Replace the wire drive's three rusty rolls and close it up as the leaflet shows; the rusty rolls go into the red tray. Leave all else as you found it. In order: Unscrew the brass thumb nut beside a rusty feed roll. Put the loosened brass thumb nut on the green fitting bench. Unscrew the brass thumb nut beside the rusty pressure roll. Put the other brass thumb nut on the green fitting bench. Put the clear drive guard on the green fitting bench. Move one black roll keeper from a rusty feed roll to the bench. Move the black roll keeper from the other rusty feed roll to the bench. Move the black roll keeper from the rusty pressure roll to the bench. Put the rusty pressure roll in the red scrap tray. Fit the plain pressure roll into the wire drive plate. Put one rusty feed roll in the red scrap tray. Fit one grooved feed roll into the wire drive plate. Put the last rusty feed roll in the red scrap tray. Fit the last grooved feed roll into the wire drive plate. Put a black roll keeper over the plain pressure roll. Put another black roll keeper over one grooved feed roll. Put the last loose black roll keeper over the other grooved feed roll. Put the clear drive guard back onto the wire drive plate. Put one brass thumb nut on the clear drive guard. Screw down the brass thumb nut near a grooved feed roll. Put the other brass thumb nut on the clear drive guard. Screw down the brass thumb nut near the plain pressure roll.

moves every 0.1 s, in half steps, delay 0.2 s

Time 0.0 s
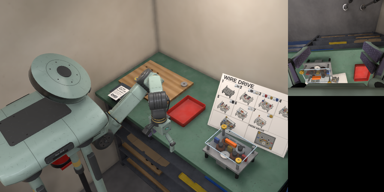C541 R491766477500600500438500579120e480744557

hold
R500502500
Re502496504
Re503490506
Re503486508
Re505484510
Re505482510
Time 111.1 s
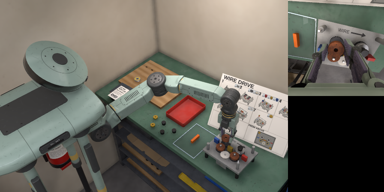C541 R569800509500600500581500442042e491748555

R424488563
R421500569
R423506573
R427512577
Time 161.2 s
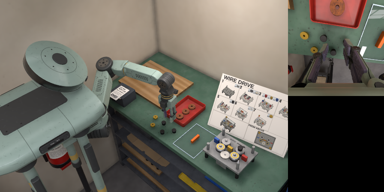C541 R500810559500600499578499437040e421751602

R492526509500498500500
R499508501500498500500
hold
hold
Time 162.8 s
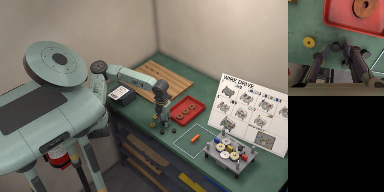C541 R494825565500600500581500442038e413758604

hold
hold
hold
hold
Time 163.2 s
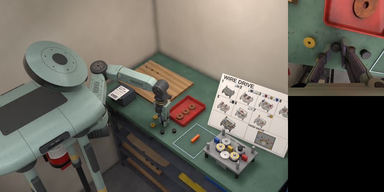C541 R494825565500600500581500442023e413757604

hold
hold
R511478491
R525456482
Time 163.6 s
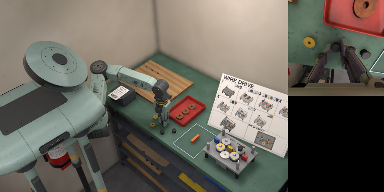C541 R494825565500600500581500442023e413757604

R547446464
R564448450
R578452441
R581458438
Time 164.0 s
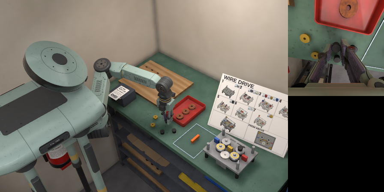C541 R501816560500600500581500442023e419754603

R583462435
R583464435e599488463
R582468437
R585470437
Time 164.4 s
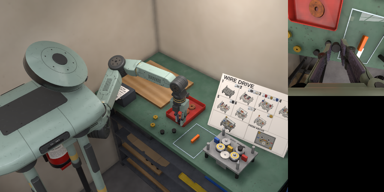C541 R518807546499600500581501442023e441747597

R585474437
R585474434
R585476434
R585478437
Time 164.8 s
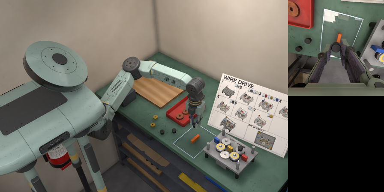C541 R537801533499600500581501442023e461745587

R588482437
R588486437
R585492437
R575502444
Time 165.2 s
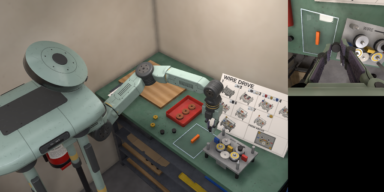C541 R555796519499600499581501442023e478744571

R552514461
R529524480
R513518495
R504508501
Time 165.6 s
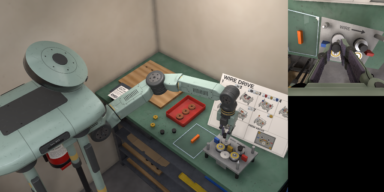C541 R568797508499600500581501442023e491746554

hold
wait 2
R499504501
R499508501
R501510501
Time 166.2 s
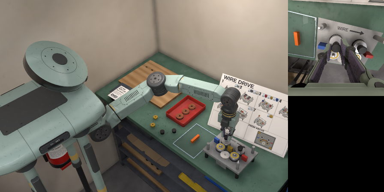C541 R569799508500600500581500442023e491747553

R501510501
R500510500
R500512500
R500512500
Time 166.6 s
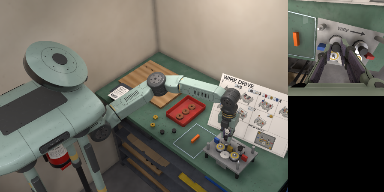C541 R569801508500600500581500442023e492748554

R500512500
R500510500
R500510500
hold
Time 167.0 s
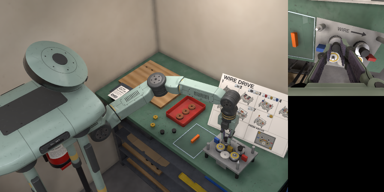C541 R569803508500600500581500442023e492749554

hold
R499502501
R499500501
R499498501
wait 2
R500498500500500500515
R500498500500500500512
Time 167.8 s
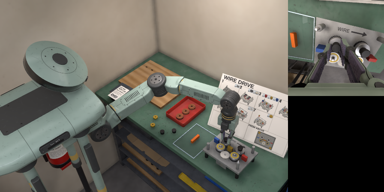C541 R569804508500600500581500442023e492749554

hold
hold
R500500500
hold
